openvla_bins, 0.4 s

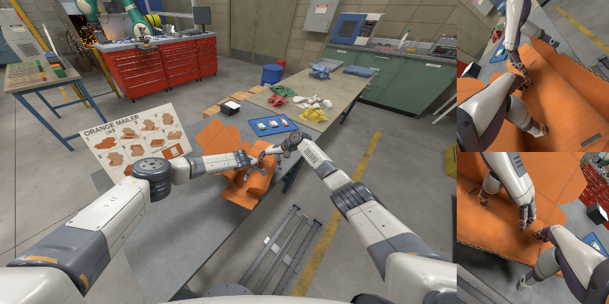R 226 64 835, 2 76 65, -82 -35 45, 96, tips 15 -15 122, 21 106 124, 4 106 126, -13 107 122, -28 105 102. L 117 111 806, 1 69 72, -54 61 -58, 96, tips 15 10 122, 21 -106 124, 4 -107 126, -12 -107 122, -28 -103 103. Base. Head -2 45. Camera 1460, 0 -71 -70

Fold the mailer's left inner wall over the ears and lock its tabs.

125 130 131 120 135 121 242 128 129 129 128 128 128 128 128 128 128 128 128 128 128 128 128 125 125 128 128 128 255 128 128 128 128 128 128 128 128 128 128 128 128 128 128 128 128 128 128 128 128
